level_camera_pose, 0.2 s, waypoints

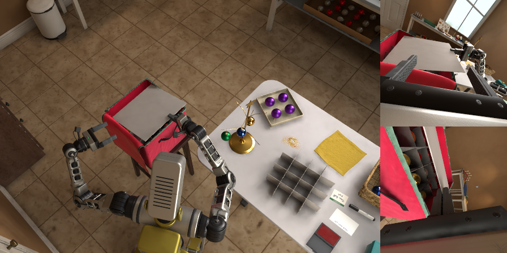R -146 1567 947, -69 32 65, -24 -95 21, 1. L -445 1519 841, 83 7 55, 55 -31 -78, 110. Base. Camera 2569, -3 87 49, 100 3 0
R463892487431532565476405521001 L389880460583507555555469422110 B500500500

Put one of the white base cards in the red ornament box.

R459902491431532565477405522000
